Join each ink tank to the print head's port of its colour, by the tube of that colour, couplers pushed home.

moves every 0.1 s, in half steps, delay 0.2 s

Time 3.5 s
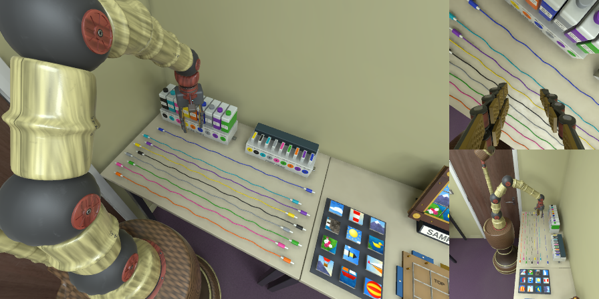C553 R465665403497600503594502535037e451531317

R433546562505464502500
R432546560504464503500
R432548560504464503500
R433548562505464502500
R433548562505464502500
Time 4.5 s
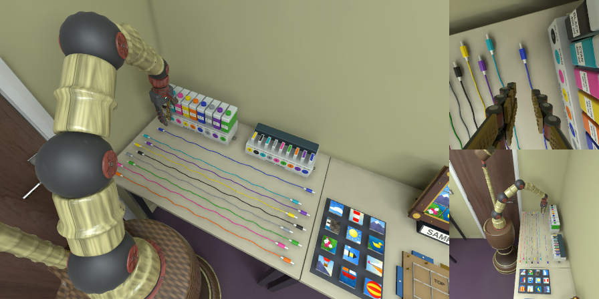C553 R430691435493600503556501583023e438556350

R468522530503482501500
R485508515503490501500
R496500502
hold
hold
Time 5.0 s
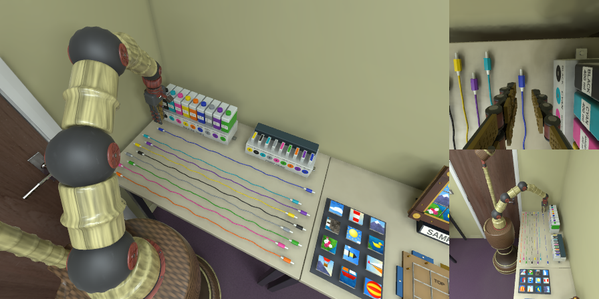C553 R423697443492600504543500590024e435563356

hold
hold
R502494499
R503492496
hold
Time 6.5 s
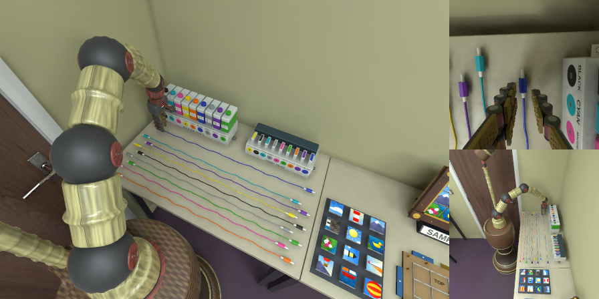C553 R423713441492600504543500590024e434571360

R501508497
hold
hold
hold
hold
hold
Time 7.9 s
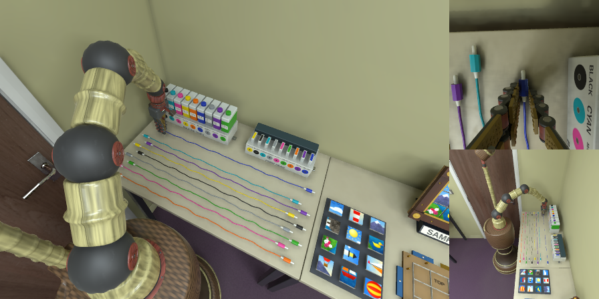C553 R423716441492600504543500590014e434573361

hold
hold
hold
hold
R503486496500504500500
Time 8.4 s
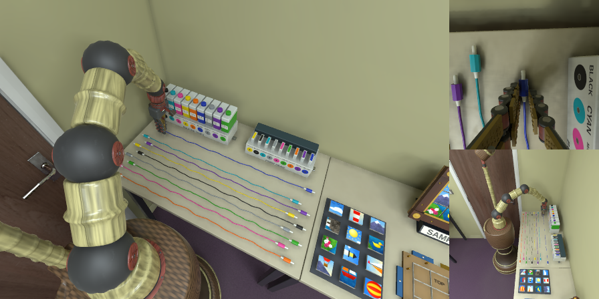C553 R423716441492600504543500590013e434573361

R508468494500512500500
R514456493500522500500
R520454490500530500500
R522460486500536500500
R524464485500536500500
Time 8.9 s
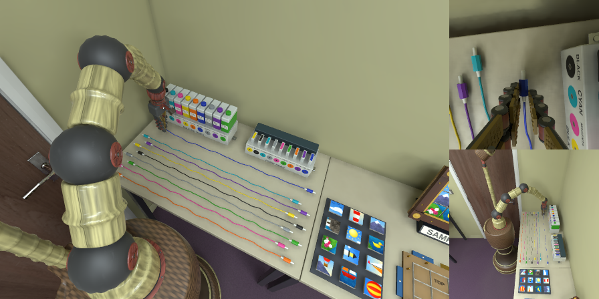C553 R425709440492600505556500583013e436568358

R528470485500536500500
R534476482500536500500
R537482481500536500500
R538486478498536501500
R538490478500538500500
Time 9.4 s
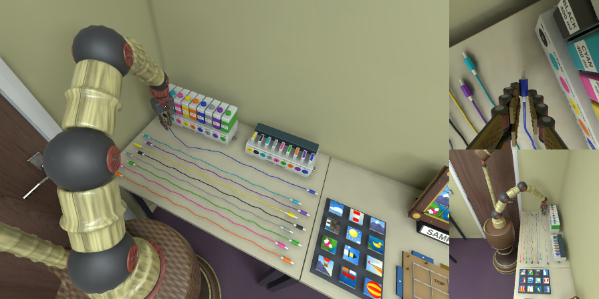C553 R434702435494600508582500557013e439561353

R538494478499538498500
R538496478499536498500
R538496478499536498500
R538496478500536500500
R539494480500536500500
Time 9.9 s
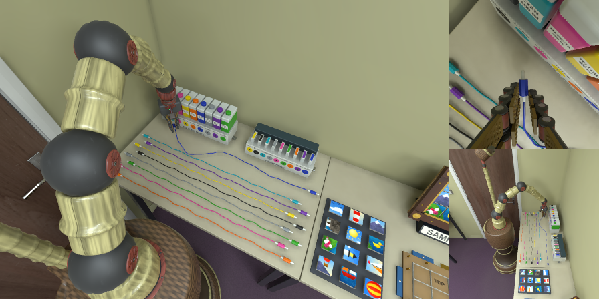C553 R444701431497600509596500528013e443558349

R538494478500536500500
R538496478499536498500
R538496478499536498500
R539498480500536500500
R540500482502538499500
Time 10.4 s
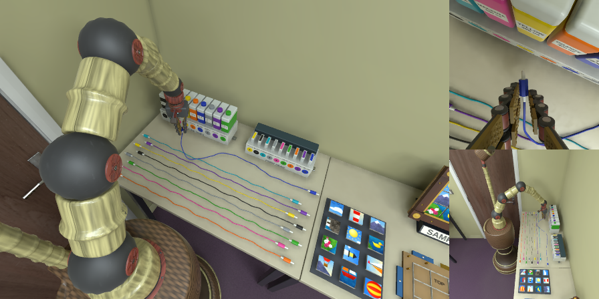C553 R454701426500600509600500495013e447555347

R540502481500538500500
R538508487499536498500
R537516492499534498500
R529522499500526500500
R521522505502512499500
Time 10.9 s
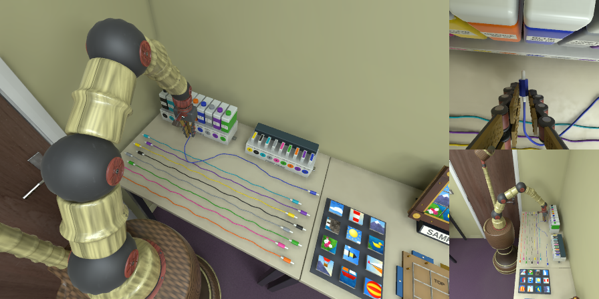C553 R464703423504600508592500462013e452556347

R512514505502504499500
R504506500
hold
hold
hold
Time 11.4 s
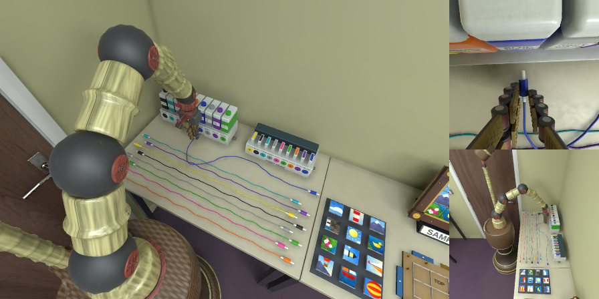C553 R467707424504600508590500456013e453559349

hold
hold
R501496506
R504494512498498501500
R506494515
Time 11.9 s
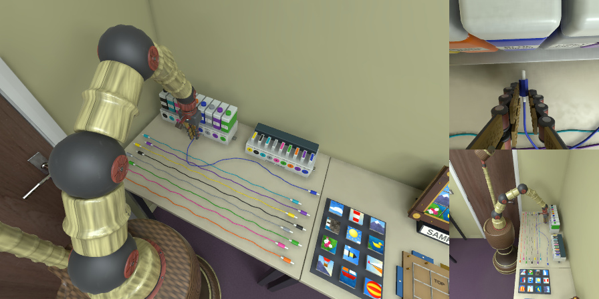C553 R467707425504600508590500456013e453559349

R507494514
R508496512
R509494513
R510494520504500500500
R516492530508500498500
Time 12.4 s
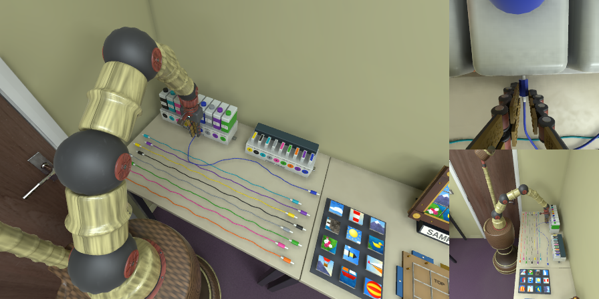C553 R468707428503600507590500457013e454562351

R518488536509500495500
R521486541511500494500
R521486545
R520486544513502495500
R513488525510502497500
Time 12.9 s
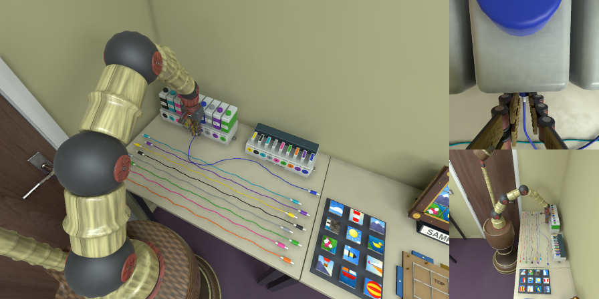C553 R469707430504600507590499457013e455564353

R506492511508502498500
R501494502506502499500
R497494495504502498500
R499496494502502499500
hold
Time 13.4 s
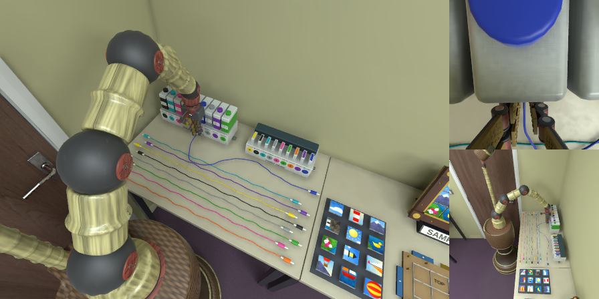C553 R469707430504600507590500457013e455563352

hold
hold
hold
R499494494502500499511
hold
hold
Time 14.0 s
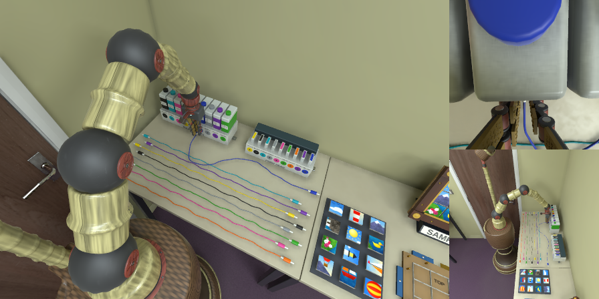C553 R469707430504600508590500457013e455562352

hold
hold
hold
R495488496
R486468487500498500500
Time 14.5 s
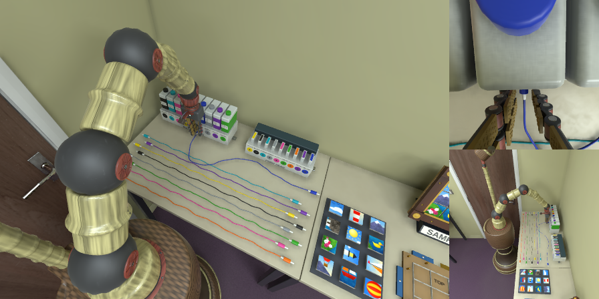C553 R469707429504600508590500457024e454562351

R475454482500488500500
R464456483500474500500
R458466488500464500500
R452478494499462503500
R449486497499462503500
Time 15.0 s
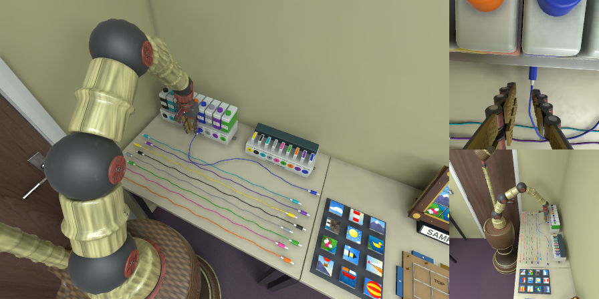C553 R460698426503600509597500476024e450555346

R449492497500462500500
R447494498500462500500
R445494499501462502500
R446496501501462502500
R448498500501462502500
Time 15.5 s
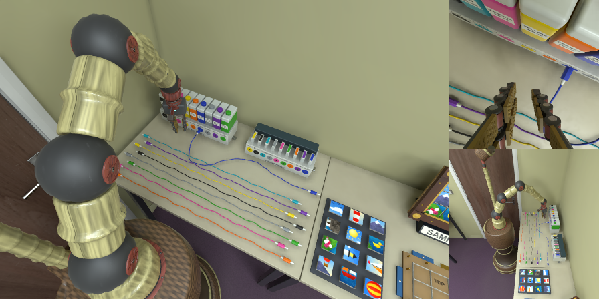C553 R447697426499600509600500508024e444553345

R446498501500464500500
R446498501500464500500
R446498501501462502500
R447500498501462502500
R447502498501462502500
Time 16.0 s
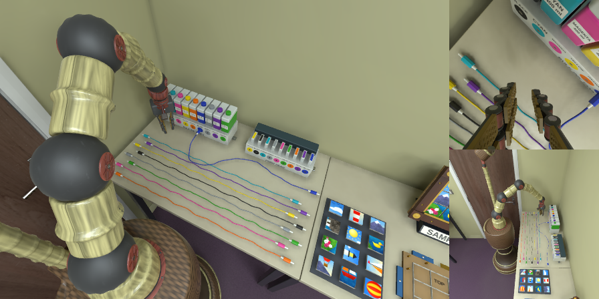C553 R432697427496600508591500542024e438554346

R446504501501462502500
R447506503500462500500
R448506500500462500500
R448510500501462502500
R450514499501462502500
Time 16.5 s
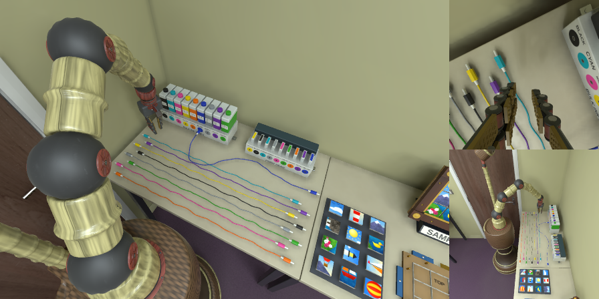C553 R418699428494600506571500571024e431557348

R453516500501466502500
R457514500501468502500
R470510500500476500500
R487502498
R498496496501498502500
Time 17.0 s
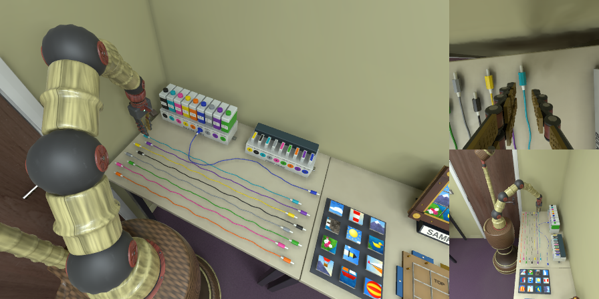C553 R406704429492600504546500589024e426561351

R503496496
hold
hold
R499516498500498500500
R499534498
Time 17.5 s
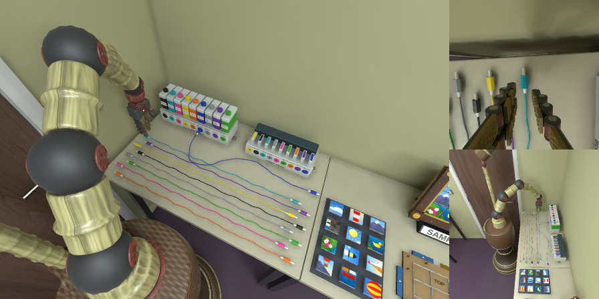C553 R406704429491600504545500589024e426561351

R501542497500498500500
R503534501
R504526498
R501518497
hold
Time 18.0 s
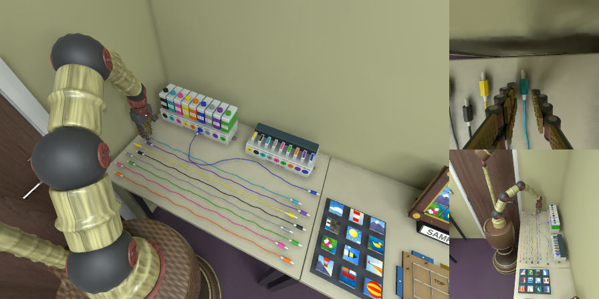C553 R406714429491600504544500590024e425568355

hold
R501496497
hold
R501498497500500500476
hold
hold
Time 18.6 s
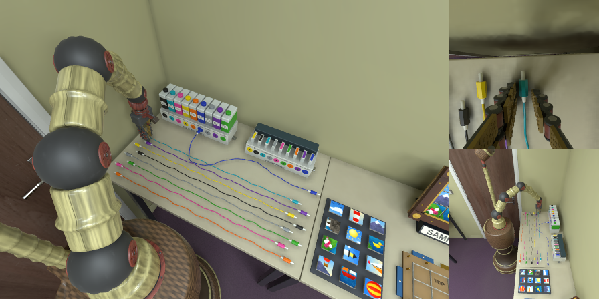C553 R406716429491600504544500590024e425568355

hold
hold
hold
hold
hold
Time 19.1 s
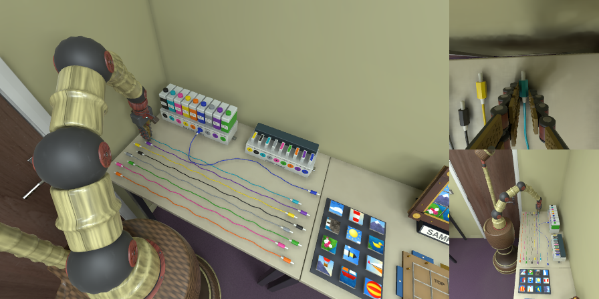C553 R406716429491600504544500590014e425568355

hold
hold
R503492496
R504478498500508500500
R504464500500520500500
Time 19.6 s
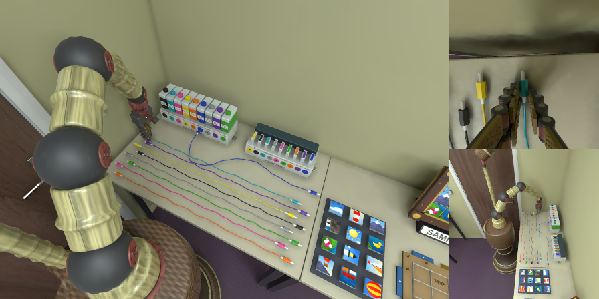C553 R406715429491600504544500590013e425568355

R507462501500530500500
R508466503500536500500
R509470504500538500500
R512470505500540500500
R514472506500540500500
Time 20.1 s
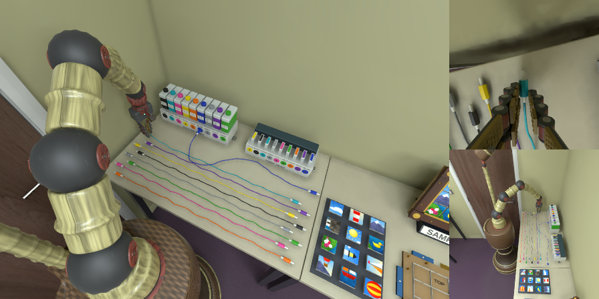C553 R407707430493600506567500574013e426563352

R516474505499540498500
R519478506499538498500
R521480510502538499500
R522484511502540499500
R523486510500540500500
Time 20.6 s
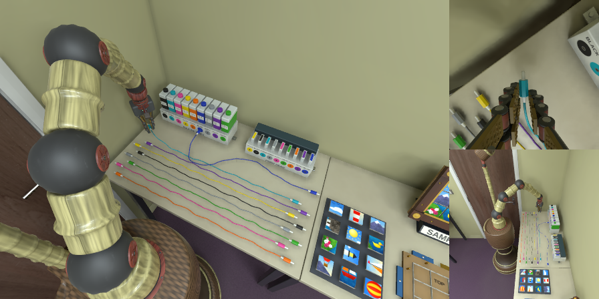C553 R412702432496600508589500545013e427560351

R524490512500540500500
R525492514502538499500
R524496512502538499500
R523496510500540500500
R524498512500540500500
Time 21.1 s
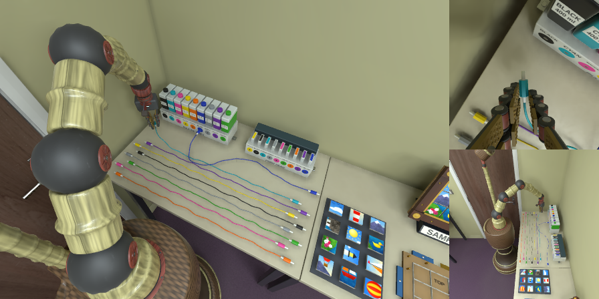C553 R418700436499600509599500510013e429561352

R524502512500538500500
R523504513502538499500
R521506514502540499500
R518510513502540499500
R516512514502536499500
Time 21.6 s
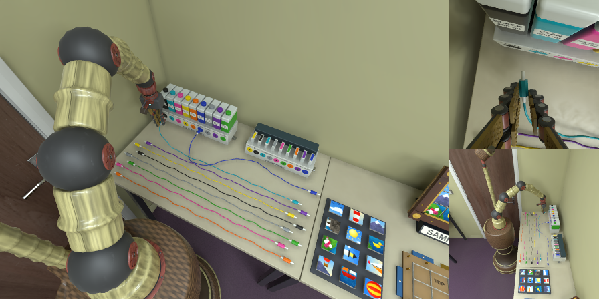C553 R424702441503600509596500474013e431564355

R516516514500522500500
R513518511500508500500
R508510507
hold
hold
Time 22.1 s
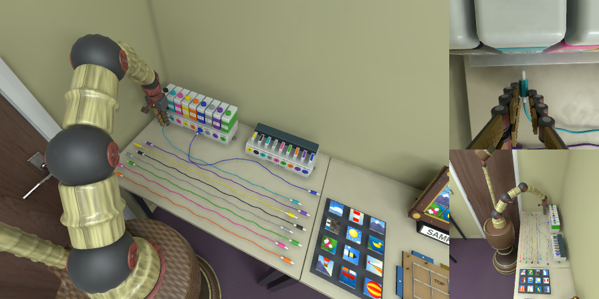C553 R427707444504600508590500457013e432569358

hold
hold
hold
R503498501499502503500
R504500503
